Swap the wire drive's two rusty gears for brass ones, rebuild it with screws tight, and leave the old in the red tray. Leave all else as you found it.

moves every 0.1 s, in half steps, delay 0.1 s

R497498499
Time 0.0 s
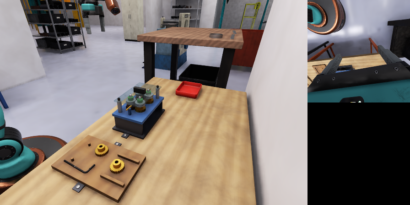C529 R418524489500600500533500595110

E504509
E516532
E532565
E549599
E562626
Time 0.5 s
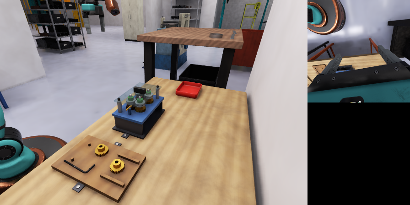C529 R418524489500600500533500595110

E569641
E569642
E562628
E549600
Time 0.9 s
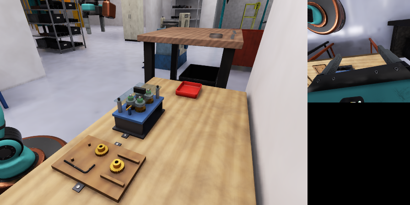C529 R418524489500600500533500595110

E531564
hold
hold
hold
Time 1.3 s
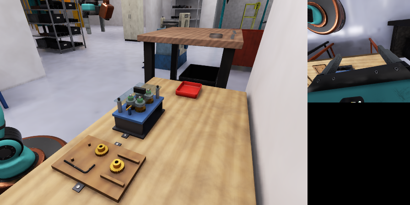C529 R418524489500600500533500595110

hold
hold
hold
R507498489500508500500
R518500479500520500500
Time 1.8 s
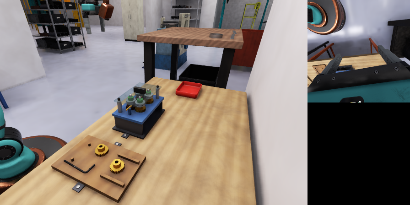C529 R418524489500600500533500594110

R542504456500540500500
R563506435500558500500
R584510417500576500500
R595512406499586498500
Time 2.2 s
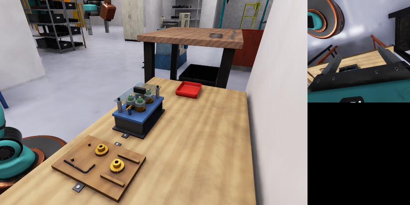C529 R425525482499600500552500586110

R600512401499592498500
R602512398499594498500
R604512397499594499500
R605514398498594499500
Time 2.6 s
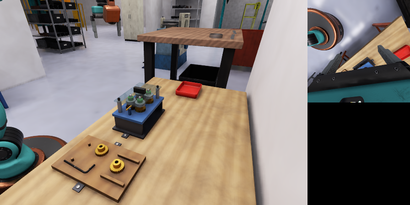C529 R443527466499600500589500546110

R606514397498594499500
R604514398498594499500
R604514397500594500500
R603512398500594498500
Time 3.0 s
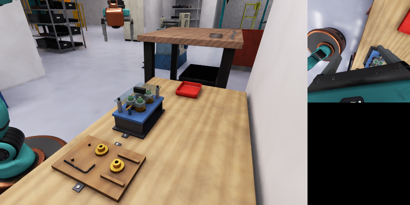C529 R457529452499600500600501504110

R604512398500594498500
R604512398498594498500
R604514398498594499500
R604514397498596501500
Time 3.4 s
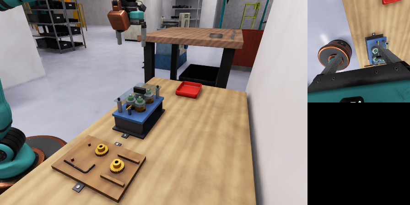C529 R476532435500600500586500450110

R603518398500594500500
R602522399500594500500
R593532407499586499500
R582540417498576499500
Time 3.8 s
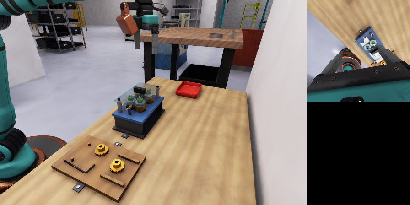C529 R490535421499600500557501418110

R557544441498554499500
R532540464
R513528483501514498500
hold
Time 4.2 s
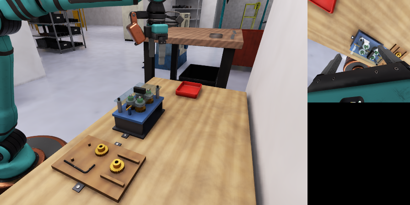C529 R499542413500600500531500405110

hold
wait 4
R496496499
R494494498
hold
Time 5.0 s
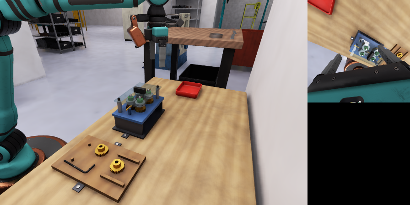C529 R500543412500600500530500404110

hold
hold
hold
R499510497500500500460
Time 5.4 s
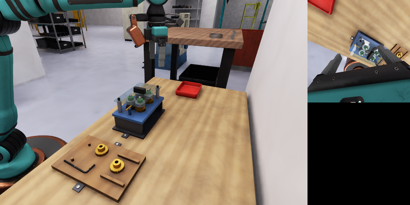C529 R499543412500600500530500404110

R499526496500500500460
R502558492500502500460
R505586491500502500460
R505608489500502500462
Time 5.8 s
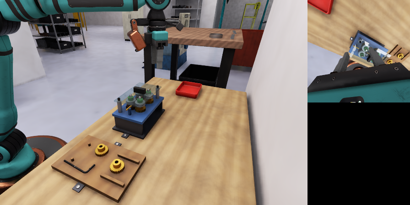C529 R500548412500600500529500404049

R505614489
R502598492
R499572496
R497540497
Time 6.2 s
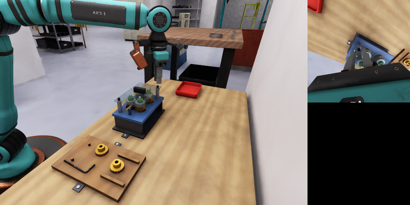C529 R501566410500600500529500404022

hold
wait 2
R498498499500500500478
hold
hold
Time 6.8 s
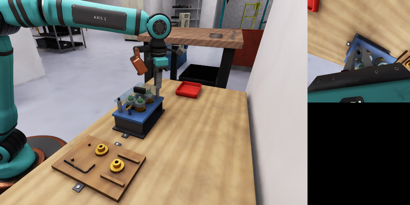C529 R501569410500600500529500404022

hold
hold
hold
hold
hold
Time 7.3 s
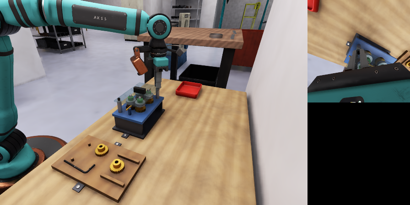C529 R501569410500600500529500404009

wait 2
R498496499500454500500
R498496499500408500500
R498496499500368500500
R498496499500352500500
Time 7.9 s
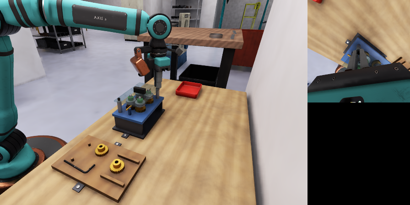C529 R501569410500600500560500420009

R498496499501346498500
R499496499501344499500
R499496498501344497500
R497496499499344498500
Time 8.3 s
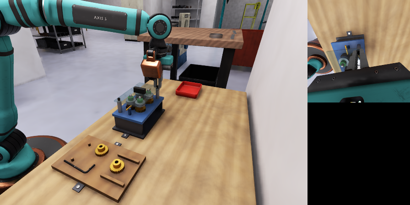C529 R501569410499600500598501479009

R498496498500344498500
R498496498500342498500
R498496499501342498500
R498496499501342498500
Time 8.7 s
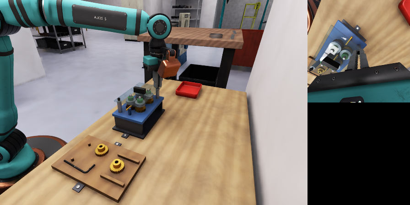C529 R501569410500600500575500567009

R499496499501344499500
R499496498502344499500
R499496498502344499500
R498496498500342500500
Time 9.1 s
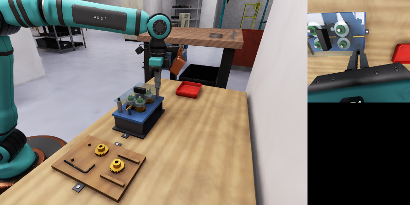C529 R501569410500600500511500599009

R498496498500342500500
R498496500500342500500
R498496499500344500500
R498496499500344500500
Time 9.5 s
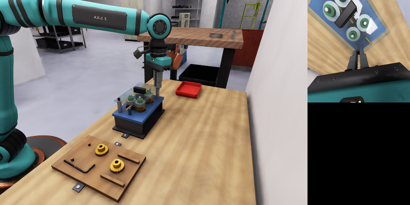C529 R501569410500600500426500568009

R499496499500344500500
R497496499500342500500
R497496499500342500500
R498496498500342500500
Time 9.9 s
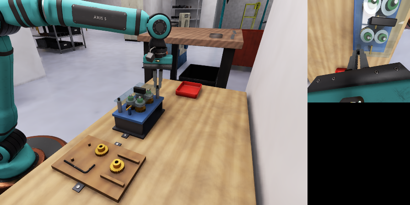C529 R501568410500600500400500502009

R498496500500344500500
R498496499500344500500
R498496499500344500500
R498496499500350500500
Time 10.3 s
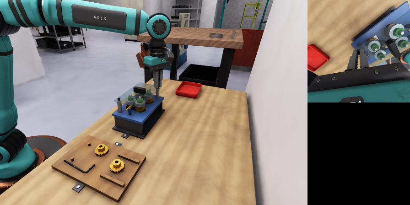C529 R501568410500600500432500427009

R497496500500388500500
hold
R498496499
hold
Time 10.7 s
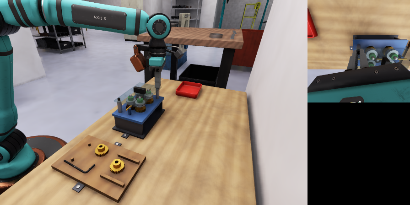C529 R501568410500600500483500401009

hold
hold
R498496498500500500510
hold
hold
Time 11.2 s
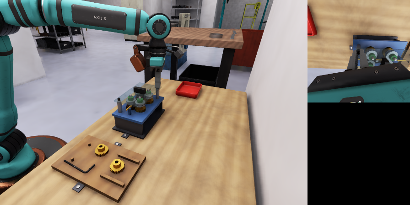C529 R501568410500600500484500401010

hold
R498498498500506500500
R498498498500546500500
R498498498500590500500
R498496498500628500500
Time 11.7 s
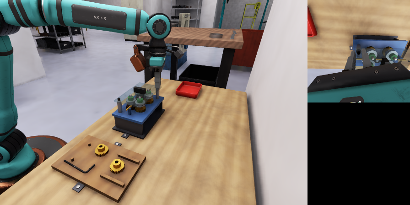C529 R501568410500600500479500402019

R497496499500648500500
R497496499500654500500
R497496500500656500500
R497498500500656500500
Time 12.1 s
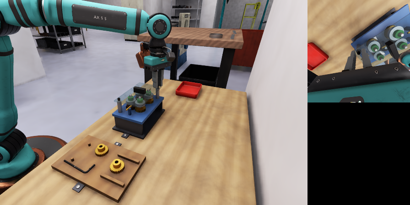C529 R501568410500600500420500439019

R498496499500658500500
R496498499500658498500
R498496498500658498500
R496496499500656498500
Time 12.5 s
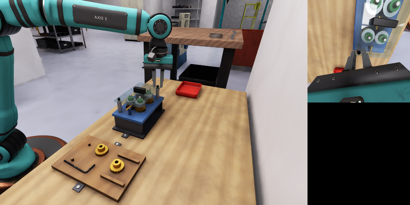C529 R501568410499600500404500528019

R497496499502656499500
R497498499502656499500
R499498499500658500500
R498498499500658500500
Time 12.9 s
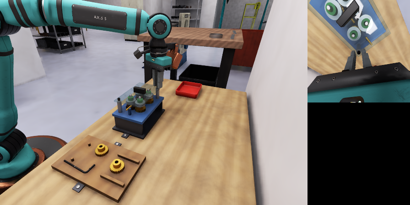C529 R501568410500600500447500585019

R498496499500658500500
R498496500500656500500
R496496498500656500500
R498498499500656500500
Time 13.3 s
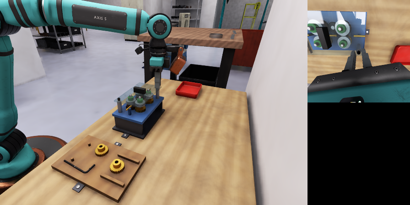C529 R501568410500600501538500593019

R497498499500656500500
R499496498500658500500
R498496499500658500500
R498496499500658500500
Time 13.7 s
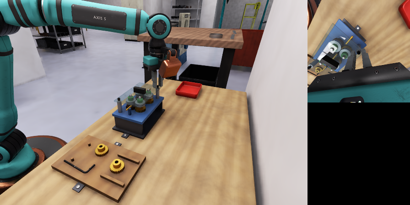C529 R501568410500600501590500544019

R498498500500656500500
R498498500500656502500
R498498498500656502500
R497496499500658500500
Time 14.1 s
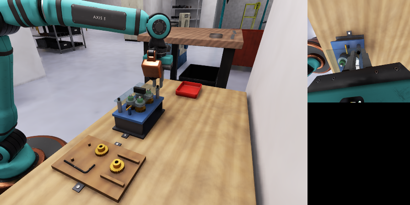C529 R501568410501600500593500463019

R497496499500650500500
R496496499500612500500
hold
hold
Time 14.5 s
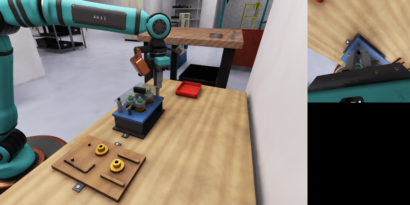C529 R501568410500600500535500406019

R498498499500508500481
hold
hold
hold
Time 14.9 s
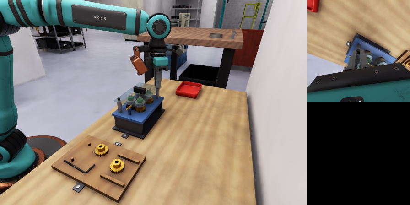C529 R501568410500600500528500404009

R499496498500492500500
R499496498500454500500
R499496498500408500500
R498496499500372500500
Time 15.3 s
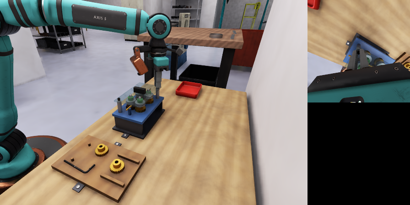C529 R501568410500600500545500411009

R498496499500352500500
R498496499500346500500
R499496499500344500500
R499496498500344500500
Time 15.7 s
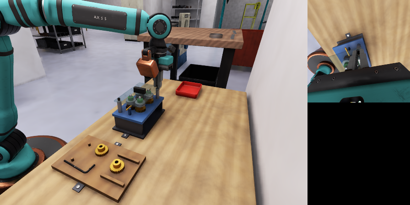C529 R501568410500600500591500459009

R497496499500344500500
R498496498502342498500
R498496500502342498500
R498496499501342498500
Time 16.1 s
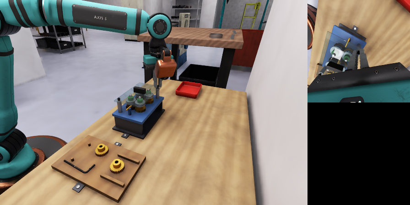C529 R501568410500600500587500550009

R498496499501344498500
R499496499501344499500
R497496500500344500500
R497496499500342500500
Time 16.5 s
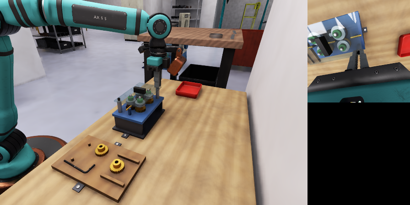C529 R501568410500600500532500595009

R498496498500342500500
R498496498500342500500
R498496498500344500500
R496496498500344500500
